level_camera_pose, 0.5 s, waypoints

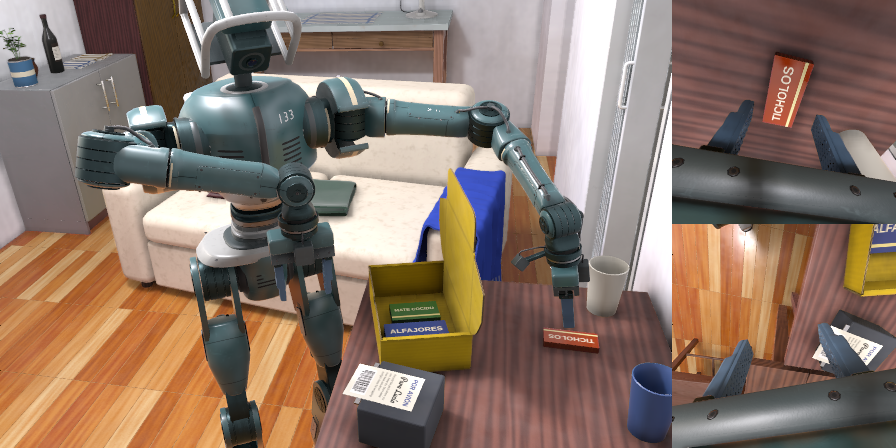R -90 617 927, 0 100 0, 98 0 20, 71. L 432 760 1018, 17 98 -5, 27 0 96, 63. Base. Camera 841, -3 46 89, 100 5 0
R478654482500600500598500520071 L608690505517598495527500596063 B500500500

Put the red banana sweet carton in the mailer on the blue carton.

L610706504517598496527500596058
